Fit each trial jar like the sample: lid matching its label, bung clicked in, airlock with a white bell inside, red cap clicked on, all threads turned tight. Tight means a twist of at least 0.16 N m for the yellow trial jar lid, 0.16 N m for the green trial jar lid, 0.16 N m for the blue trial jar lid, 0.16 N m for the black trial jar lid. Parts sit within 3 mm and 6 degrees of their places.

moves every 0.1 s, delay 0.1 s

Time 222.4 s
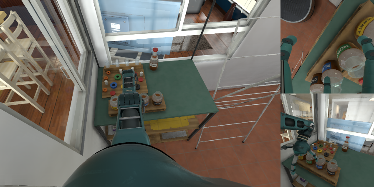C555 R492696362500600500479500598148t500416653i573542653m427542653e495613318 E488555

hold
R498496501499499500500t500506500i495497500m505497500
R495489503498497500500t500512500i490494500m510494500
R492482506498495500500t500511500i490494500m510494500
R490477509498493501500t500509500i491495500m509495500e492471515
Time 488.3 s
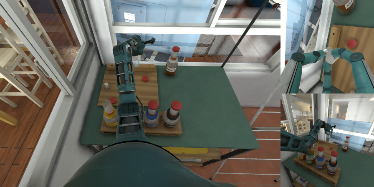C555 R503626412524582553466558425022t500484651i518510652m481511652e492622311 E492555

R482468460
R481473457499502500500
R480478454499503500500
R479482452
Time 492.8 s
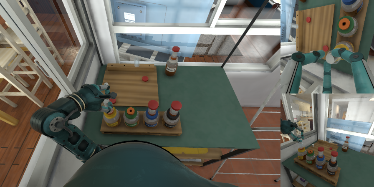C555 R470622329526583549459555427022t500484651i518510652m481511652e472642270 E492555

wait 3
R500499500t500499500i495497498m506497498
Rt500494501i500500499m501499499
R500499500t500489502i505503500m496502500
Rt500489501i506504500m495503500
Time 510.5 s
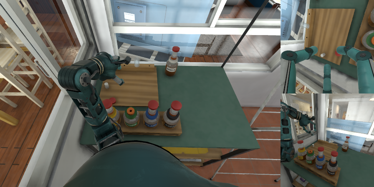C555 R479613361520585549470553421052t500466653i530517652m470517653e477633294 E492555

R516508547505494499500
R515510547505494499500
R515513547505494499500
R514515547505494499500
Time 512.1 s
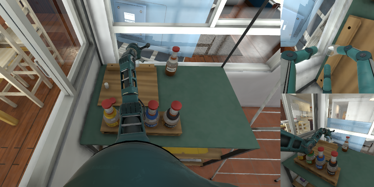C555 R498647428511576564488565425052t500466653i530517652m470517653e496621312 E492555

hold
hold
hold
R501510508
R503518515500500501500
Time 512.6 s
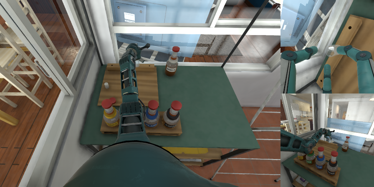C555 R497648429511575565488566426052t500466653i530517652m470517653e496620314 E492555

R503518516
R502514513
R500507507
R500502502
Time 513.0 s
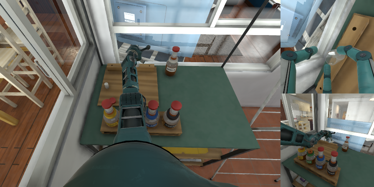C555 R498655435510576564488565425052t500466653i530517652m470517653e496612320 E492555

hold
hold
Rt500503500i498499500m503499500
R501501500t500509500i493496500m507496500
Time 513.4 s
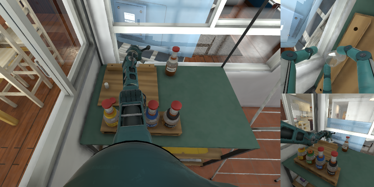C555 R498655435510576565488565425051t500466653i529517652m470517653e496611320 E492555

Rt500502499i498499499m502499499
Rt500505498i493496498m507496498
Rt500504500i499500500m501500500
Rt500503501i501501501m499500501
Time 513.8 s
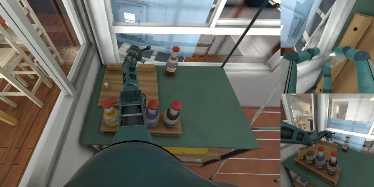C555 R499656435510576565488565425041t500473651i525515652m475515652e496611320 E492555

Rt500502501
R500499500i497498499m503498499
R500494500t500505498i492495497m508495497
R500487500t500508497i487493496m512493496
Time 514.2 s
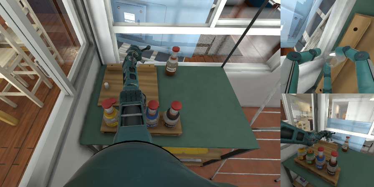C555 R499655435510576565488565425039t500476652i525515652m475515652e496612320 E492555

R500477500i488493496m512493496
R500470499
R499467492
R498468484
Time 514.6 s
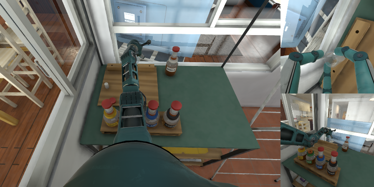C555 R499643434510576565487566426033t500482650i524514652m476514652e497615318 E492555

R497470471500502500500
R496471460500504500500
R495474454500505499500
R495477453499507499500
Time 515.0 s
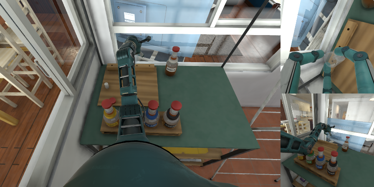C555 R497630418513575565484566427032t500482650i524514652m476514652e495626308 E492555

R495481452499509500500
R495483451499510500500
R495484450499510500500
R494485450500511500500
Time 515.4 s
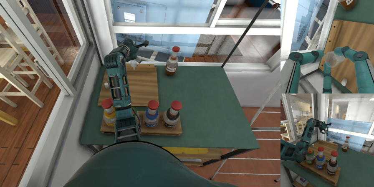C555 R495622396521575562475566429032t500482650i524514652m476514652e490633299 E492555

R494487449500513499500
R495487449499514499500
R495488450499514500500
R494489450499515500500
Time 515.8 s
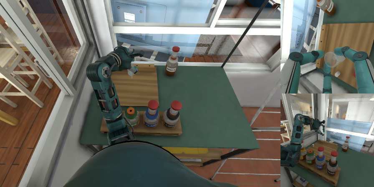C555 R493616373533575557462566435032t500482650i524514652m476514652e484636292 E492555

R495490449499516500500
R495491448500517500500
R495492448500518500500
R494493448499518499500
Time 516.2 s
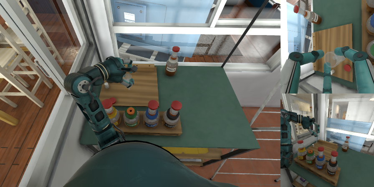C555 R491612350545575548448566446032t500482650i524514652m476514652e476637286 E492555

R495494449499518499500
R495496451499518500500
R497499461499513500500
R499502473
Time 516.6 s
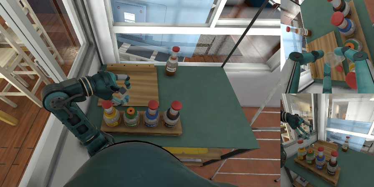C555 R489611330554576537437565458032t500482650i524514652m476514652e469637280 E492555

R501502486
hold
hold
hold
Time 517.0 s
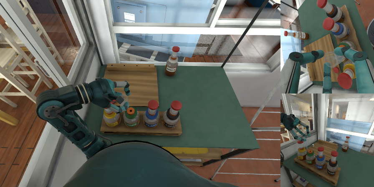C555 R489612326555576535437565458032t500482650i524514652m476514652e469638278 E492555

hold
hold
R507501503
R514504506
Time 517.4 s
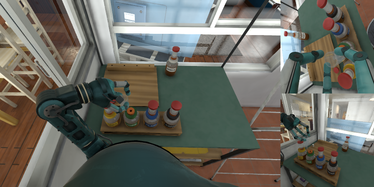C555 R491612327555576535437565459032t500482650i524514652m476514652e470638278 E492555

R514507506
R509509503
R504509501
R501508500
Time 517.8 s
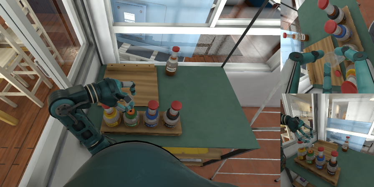C555 R495615328555576535437565459032t500482650i524514652m476514652e475641277 E492555

R499508500
R499509500
R500513500
R501517500
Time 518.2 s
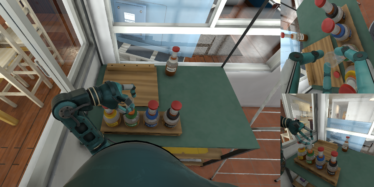C555 R495620328555576535437565459032t500482650i524514652m476514652e477643274 E492555

R501519500
R500517500
R500510500
hold
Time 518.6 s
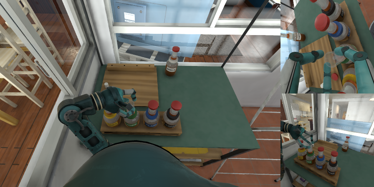C555 R495627328555575535437566459032t500482650i524514652m476514652e482645270 E492555

hold
R500501500
R500502500t500496501i493496497m507496497
Rt500488502i501500499m499501499
Rt500483503i506504500m494504500
Rt500486502i507504501m493504501
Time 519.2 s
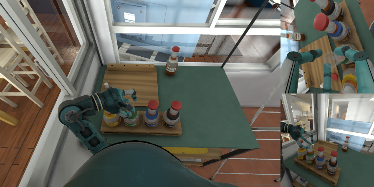C555 R495627328555576535437565459042t500472652i526515652m474515652e482645270 E492555

Ri507504501m493504501
Ri503502500m497502500
hold
R500499500i499500500m501500500
R500495500e500495500
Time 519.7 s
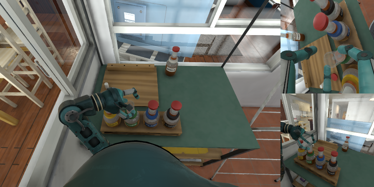C555 R495627328555576535437565459056t500464652i532518652m468518652e482645270 E492555

R500488500e500488500
R500481500e499482500
R500475500e497478502
R500474500e497477502
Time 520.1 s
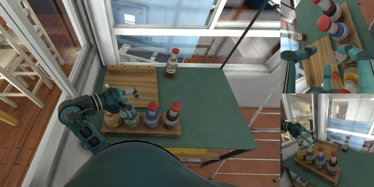C555 R495626328555576535437565459055t500464652i531518653m469518653e481644271 E492555

R500478500e499479501
R500482500e501481499
R500481500e501481499
R500480500e501480499
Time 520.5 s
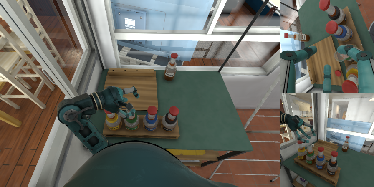C555 R495625328555576535437565459055t500464652i531518653m469518653e481644271 E492555

R500483500e502480498
R500489500e504485496
hold
hold
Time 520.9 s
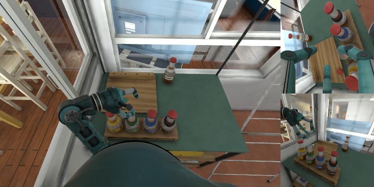C555 R495627328555576535437565459055t500464652i531518653m469518653e482645270 E492555

hold
hold
R493497509500499500500
R486496519500497501500
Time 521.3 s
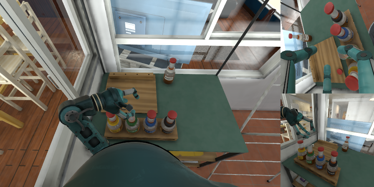C555 R494627329555576535437565458055t500464652i531518653m469518653e481645271 E492555

R480503529498492503500
R475513535496487505500
R474519537496486505500
R475523536496486505500
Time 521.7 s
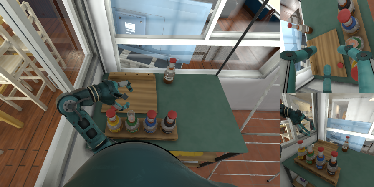C555 R485630342546580539440560447055t500464652i531518653m469518653e478642276 E492555

R476526534496485505500
R476528534496485506500
R476530533495485505500
R477531533495485504500
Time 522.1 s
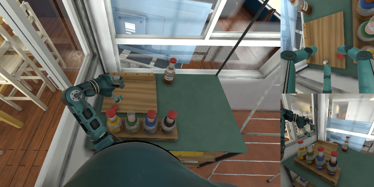C555 R474642357532585541449552432055t500464652i531518653m469518653e479641280 E492555

R478532532495485504500
R478532531495485505500
R478534530495485504500
R479535530495485503500
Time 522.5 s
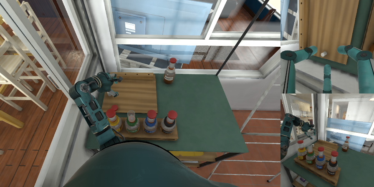C555 R463656371519590539463543418055t500464652i531518653m469518653e479639285 E492555

R480536530495485503500
R480537529494486503500
R481538528494486503500
R483537526495486502500
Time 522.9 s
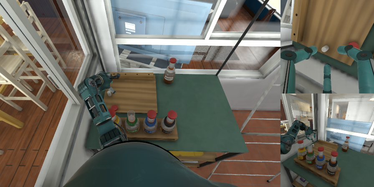C555 R454672384508594533481534408055t500464652i531518653m469518653e478633293 E492555

R487530520497490501500
R492521513
R496511506
hold
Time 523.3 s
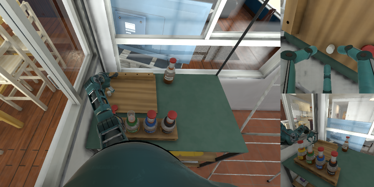C555 R449684391504596529491529405055t500464652i531518653m469518653e476628300 E492555

hold
R500500500
hold
R500502501t500503500i497498500m503499500
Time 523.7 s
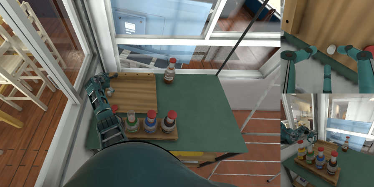C555 R449685392503595530491530405055t500464652i531518653m469518653e476628300 E492555

R499512503499499501500t500505500i495497500m504497500
R499522505t500505500
R500523506t500505500i495497500m504497500
R501518506t500501499i498499499m502499499
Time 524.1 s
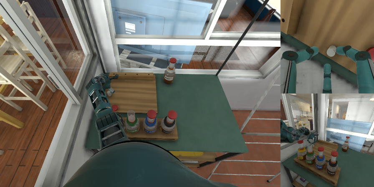C555 R448691393502596529491529405046t500469652i527515653m473516653e475624304 E492555

R501510503t500505499i494496498m506496498
Rt500501500i499500500m501500500
Rt500503499i496498499m504498499
Rt500500501i501501501m499500501
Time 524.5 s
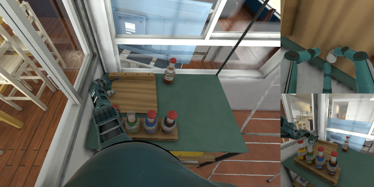C555 R449695394502596529491529405038t500473652i523513652m476514652e474621306 E492555

Rt500502500i498499500m502499500
R500501500t500503501i498499501m502499501
Rt500508501i493496501m507496501
Rt500501500i499499500m501499500
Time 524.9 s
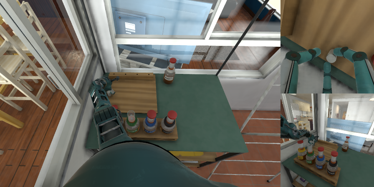C555 R449695394502596529491529405033t500475652i521512652m478513652e474621306 E492555

Rt500505498i493496497m507496497
Rt500504500i499500500m501500500
Rt500503499i497498499m503498499
Rt500504499i493496498m507496498
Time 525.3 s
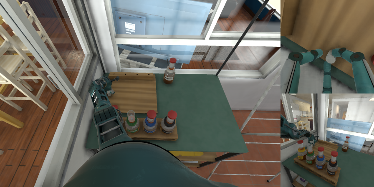C555 R449695394502596529491529405026t500481652i519511652m481511652e474621306 E492555

Ri492496497
Ri493496497m507496497
hold
hold
